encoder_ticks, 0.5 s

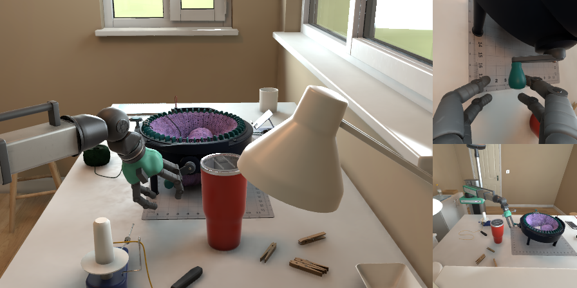R joints -47 124 124 -3 -58 44, 644 620 64, 39 35 -85, 91 -1 41, 49, tips 18 -32 147, 18 33 146, -18 32 147, -18 -32 147. Torso joints 693. Camera 736 -436 580, 3 94 -34, 100 -3 0
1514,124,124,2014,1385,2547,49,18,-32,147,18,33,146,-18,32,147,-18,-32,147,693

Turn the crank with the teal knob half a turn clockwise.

1527,111,111,1979,1428,2535,86,18,-55,147,18,54,146,-18,55,147,-18,-54,147,693
